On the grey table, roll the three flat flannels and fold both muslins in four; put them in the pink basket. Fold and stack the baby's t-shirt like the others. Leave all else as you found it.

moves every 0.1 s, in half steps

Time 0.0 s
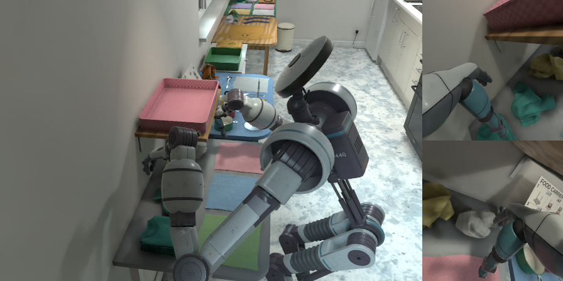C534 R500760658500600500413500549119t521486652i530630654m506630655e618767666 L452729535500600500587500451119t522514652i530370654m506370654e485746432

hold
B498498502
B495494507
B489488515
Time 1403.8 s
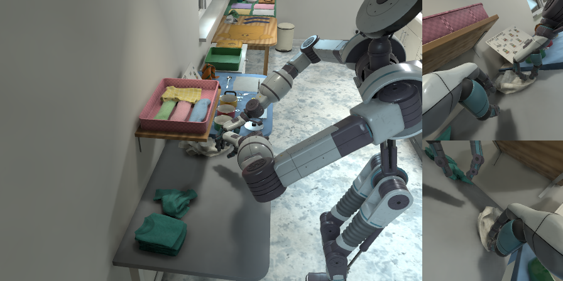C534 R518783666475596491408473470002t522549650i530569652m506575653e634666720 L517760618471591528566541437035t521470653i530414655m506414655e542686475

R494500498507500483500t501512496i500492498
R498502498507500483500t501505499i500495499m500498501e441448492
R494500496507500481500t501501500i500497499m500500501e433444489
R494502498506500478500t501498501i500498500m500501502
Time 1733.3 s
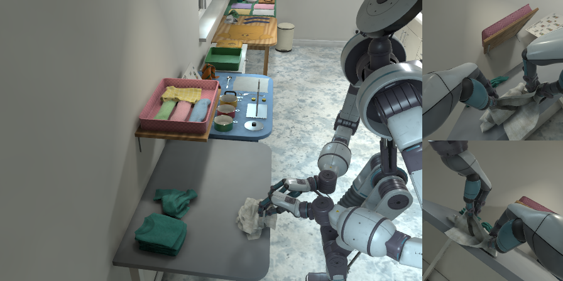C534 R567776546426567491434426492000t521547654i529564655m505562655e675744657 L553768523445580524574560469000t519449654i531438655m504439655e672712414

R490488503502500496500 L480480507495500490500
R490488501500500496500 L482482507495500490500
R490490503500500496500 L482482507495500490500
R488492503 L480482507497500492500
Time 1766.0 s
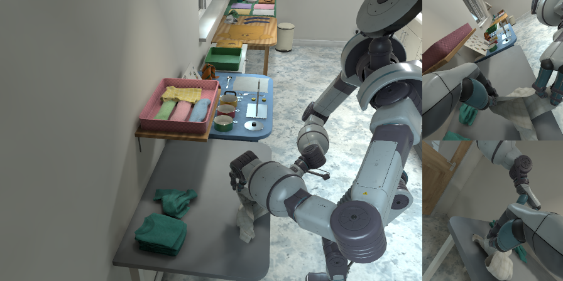C534 R564756526456585473430448451000t518551653i531563655m504560654e635737665 L527738529498600509519509402000t519448653i531437655m504438655e589667403

R490438503511474483500 L474462506496510498500e473490512
R490436501513474483500 L476460506498510498500
R490436503513474485500e385428524 L476460506498510500500
R490436501511474485500e389422522 L476462506496510500500
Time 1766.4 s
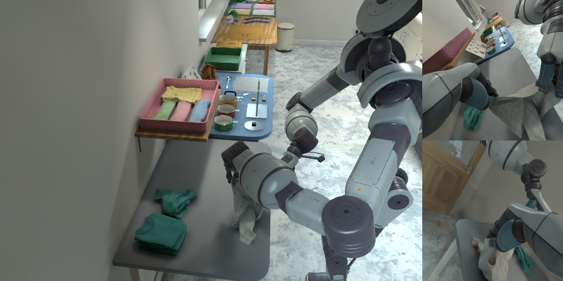C534 R563744526469591474435459436000t518551653i531563655m504561654e615726670 L522731530499600507512507401000t519448653i531437655m504438656e583666405

R488436503511474483500 L474460504496508500500
R490438501511476483500 L476460506496508498500
R492438501511478487500 L476458506498508498500
R496438500511480491500 L478456506498506500500
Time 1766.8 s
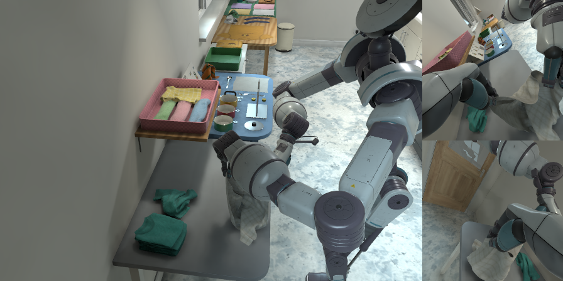C534 R561732526481596477443470423000t518551653i531563655m504561654e596711673 L517722531500600505506505400000t519448653i531437655m504438656e578664409

R498436500512482493500e428426501 L480456505498506500500
R498438500512484493500e432426499 L480454507496506500500
R498440500510484493500 L478454506
R498440500509482491500 L478456506498504500500
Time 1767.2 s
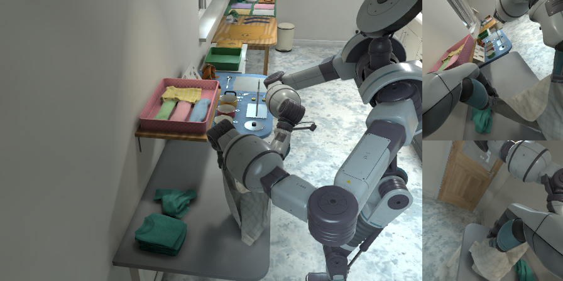C534 R561720527488598482452478415000t518551653i531563655m504561654e583697672 L513713532500600503503503400000t519448653i531437655m504438656e574662411

R498440500512482493500 L480456505498506500500
R498440500512484493500 L480454507496506500500
R500440500510484493500 L480456505496504500500
R498440500510484493500 L480456505498504500500e475480516
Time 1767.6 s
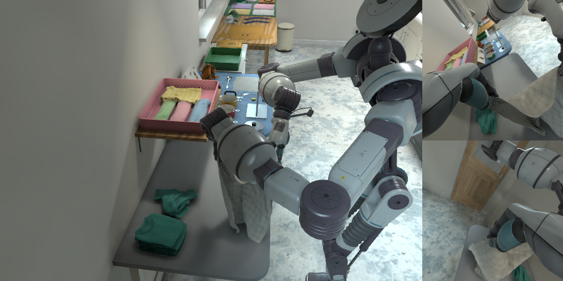C534 R561708527493599488461487409000t518551653i531563655m504561654e573684671 L509704533500600501499501400000t519448653i531437655m504438656e570660414

R500442500510484493500e457428487 L478456506498506500500
R500444498510484493500e461430485 L476454506498506500500
R498446498510486495500 L472456508498504500500
R500450498508490497500 L470460508498504498500
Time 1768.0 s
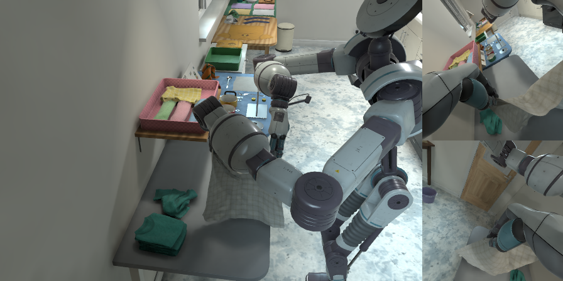C534 R562697527498600495470494405000t518551653i531563655m504561654e565670668 L504695534500600500496500400000t519448653i531437655m504438656e565657418

R502452500506492498500 L466460508500506500500
R502452500504492498500 L464458508500506500500
R504454500504492498500 L465460510500504500500
R504454498504494498500 L465460510498504500500
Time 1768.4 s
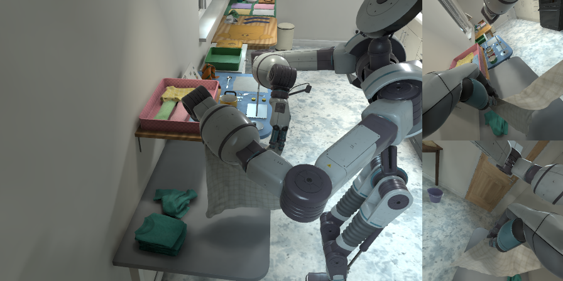C534 R562688527499600497476497403000t518551653i531563655m504561655e561663665 L497687536501600500492500400000t519448653i531438655m504438656e559655423

R504454498506494498500 L464462508498506500500
R502458498506494498500 L466464508
R502474498504494500500 L478476506
hold
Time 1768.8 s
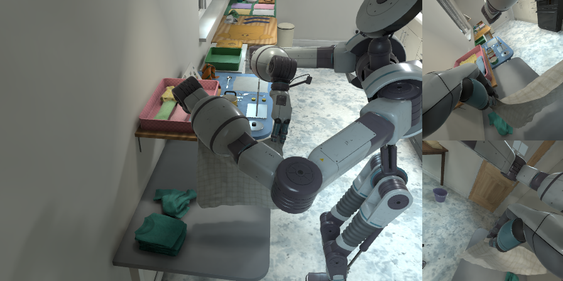C534 R563681527499600500479500402000t518551653i531563655m504561655e558656663 L491681537501600499490500401000t519448653i531438655m504438656e554653429

R500498500 L500498500500502502500
hold
L500500500
hold
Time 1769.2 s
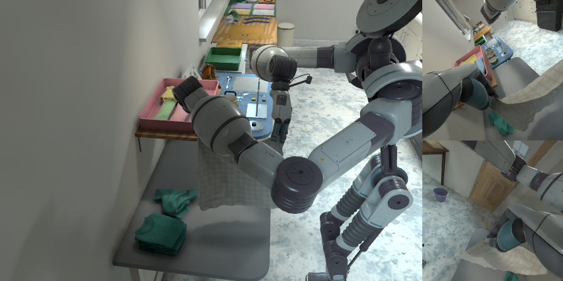C534 R563681527499600500479500402000t518551653i531563655m504561655e558656663 L491681537500600500489500401000t519448653i531438655m504438656e554653429

hold
L498500500
L498502500
R500502500
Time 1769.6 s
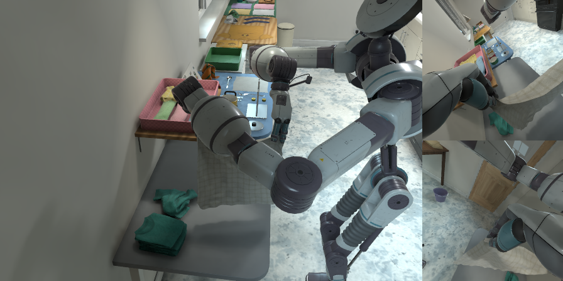C534 R563681527499600500479500402000t518551653i531563655m504561655e558656663 L491681537500600500489500401000t519448653i531438655m504438656e554653429

hold
hold
hold
hold
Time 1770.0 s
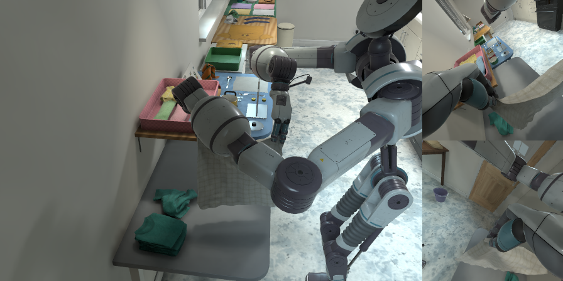C534 R563681527499600500479500402000t518551653i531563655m504561655e558656663 L491681537500600500489500401000t519448653i531438655m504438656e554653429

hold
hold
hold
R500508504 L496508506
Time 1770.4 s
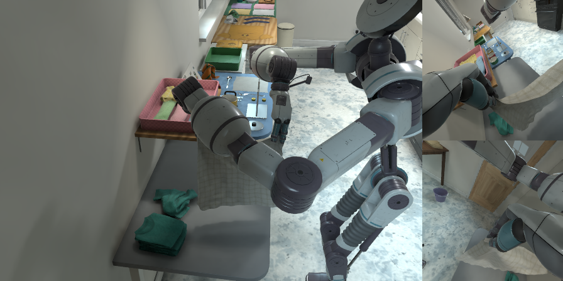C534 R563681527499600500479500402000t518551653i531563655m504561655e558656663 L491681537500600500489500401000t519448653i531438655m504438656e554653429

R503518510 L491518513
R503526514 L489524517
R503526516 L487522517e493504511
R503524514 L489522517
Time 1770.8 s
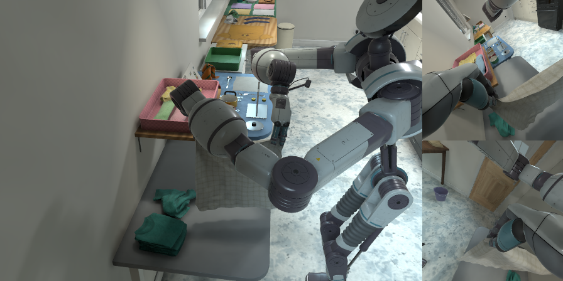C534 R563686530499600500479500402000t518551653i531563655m504561655e560659665 L488686541500600500489500401000t519448653i531438655m504438656e552654431

R505524514 L489522515
R505524512 L491524515
R503522512 L489522513
R503514508 L493514509
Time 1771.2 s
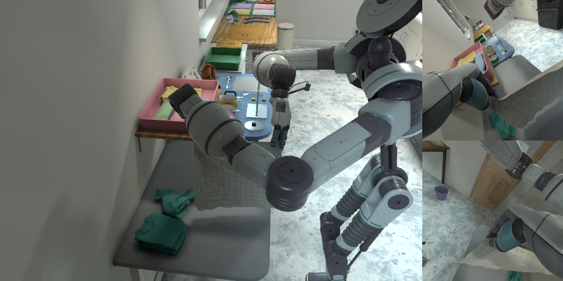C534 R564691532499600500479500402000t518551653i531563655m504561655e563662668 L486690543501600500489500401000t519448653i531438655m504438656e551656434

hold
hold
hold
hold
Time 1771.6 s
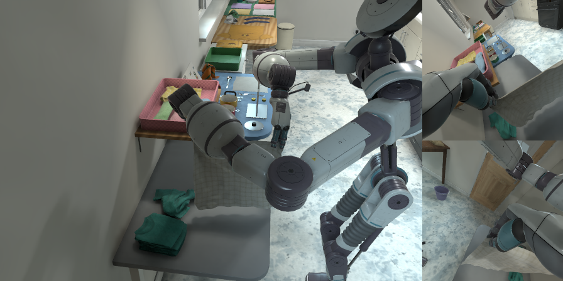C534 R564691532499600500479500402000t518551653i531563655m504561655e563663669 L486690543500600500489500401000t519448653i531438655m504438656e551656435

hold
hold
hold
hold
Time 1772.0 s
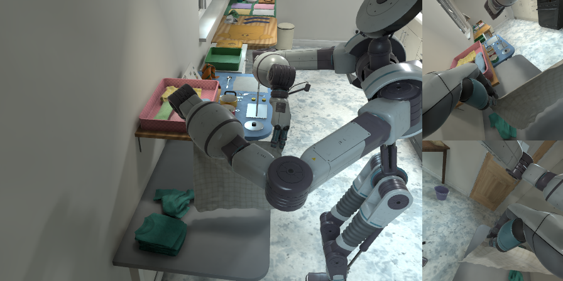C534 R564691532500600500479500402000t518551653i531563655m504561655e563663669 L486690544500600500489500401000t519448653i531438655m504438656e551656435

hold
hold
hold
hold
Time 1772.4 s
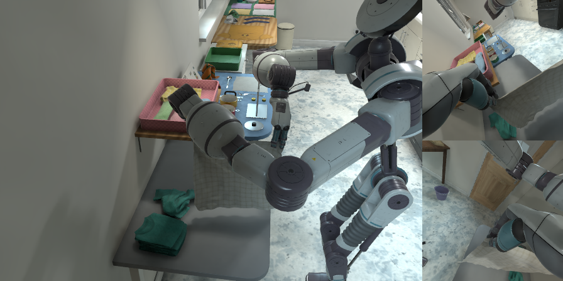C534 R564691532499600500479500402000t518551653i531563655m504561655e563663669 L486690543500600500489500401000t519448653i531438655m504438656e551656435

hold
hold
hold
hold
